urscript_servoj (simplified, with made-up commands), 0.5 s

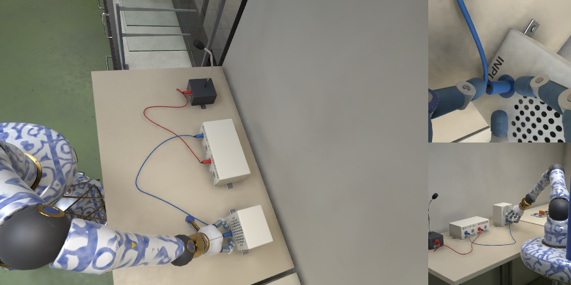R joints 68 57 30 86 -137 -11 92, 583 -427 59, 70 -12 -70, 69 -14 71, 33, tips 0 -24 146, 22 12 147, -22 12 147. Torso joints 518. Base. Camera 324 -380 903, 40 29 -87, 86 -44 25
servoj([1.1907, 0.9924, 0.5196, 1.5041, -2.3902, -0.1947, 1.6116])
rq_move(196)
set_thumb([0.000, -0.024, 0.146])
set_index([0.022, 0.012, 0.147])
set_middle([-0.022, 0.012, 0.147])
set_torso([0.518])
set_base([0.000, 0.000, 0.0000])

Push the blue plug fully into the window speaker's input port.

servoj([1.1919, 1.0231, 0.5465, 1.4737, -2.3883, -0.1785, 1.5907])
rq_move(178)
set_thumb([0.000, -0.033, 0.146])
set_index([0.028, 0.016, 0.147])
set_middle([-0.028, 0.016, 0.147])
